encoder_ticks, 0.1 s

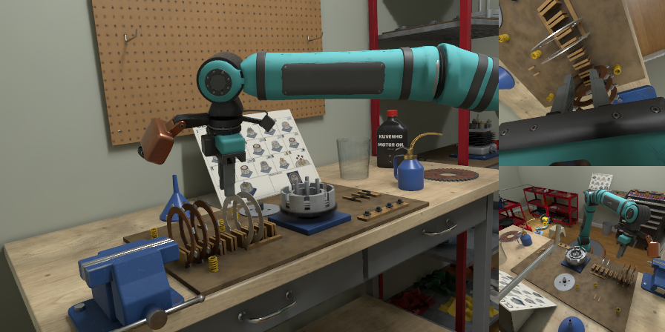R joints -41 15 71 -12 88 -27, 667 465 163, 20 -9 -98, -90 37 -22, 24. Camera 3 968 361, 75 -64 -19, -66 -75 -8
1583,2215,2861,1915,3053,1742,24

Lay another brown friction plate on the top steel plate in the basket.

1516,2268,2801,1768,3099,1660,24
